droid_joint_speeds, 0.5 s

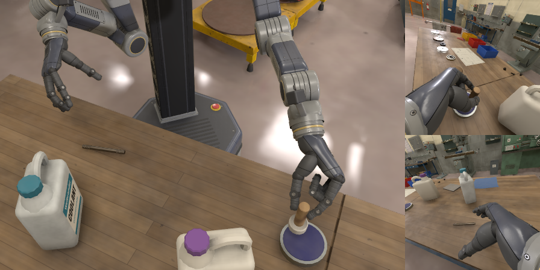R joints 37 -9 30 137 54 -92 14, 333 -325 118, 51 51 -70, 73 -68 3, 96, tips 15 -12 123, 21 106 124, 4 106 125, -13 107 122, -28 104 102. L joints -6 57 -15 43 3 -37 74, 800 31 118, 49 -63 -60, -81 -58 -4, 7, tips 15 -31 124, 15 -62 125, 7 -44 68, -10 -41 61, -21 -40 55. Torso joints 440. Camera 1066 -250 705, -63 20 -75, 31 95 -1

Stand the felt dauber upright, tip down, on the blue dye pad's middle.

[0.00, 0.00, 0.00, 0.00, 0.00, 0.00, 0.00, 0.00, 0.000, 0.000, 0.000, 0.000, 0.000, 0.000, 0.000, 0.000, 0.000, 0.000, 0.000, 0.000, 0.000, 0.000, 0.000, 0.01, 0.08, 0.06, -0.22, 0.07, 0.14, 0.02, 1.00, 0.000, 0.000, 0.000, 0.000, 0.000, 0.000, 0.000, 0.000, 0.000, 0.000, 0.000, 0.000, 0.000, 0.000, 0.000, 0.000]
